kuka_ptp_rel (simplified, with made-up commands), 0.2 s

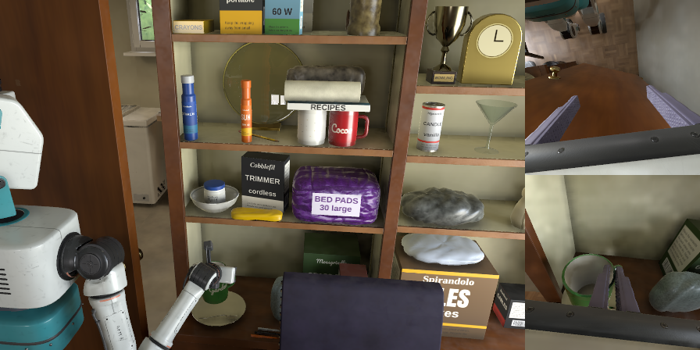R joints -15 10 50 132 -130 73 -25, 410 -470 220, 87 -5 -50, -6 -100 0, 11. L joints 162 19 -141 59 -29 115 -158, 406 241 638, 0 0 -100, 0 100 0, 128. Torso joints 383. Camera -782 -738 1047, 92 11 -37, 12 -99 0

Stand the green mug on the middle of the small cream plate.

R: PTP_REL {A1 1.24, A2 -2.70, A3 -4.05, A4 -3.21, A5 -4.16, A6 -3.98, A7 -2.22}
R: GRIP(0.0)
L: PTP_REL {A1 0.06, A2 0.03, A3 0.00, A4 0.08, A5 0.01, A6 -0.02, A7 0.03}
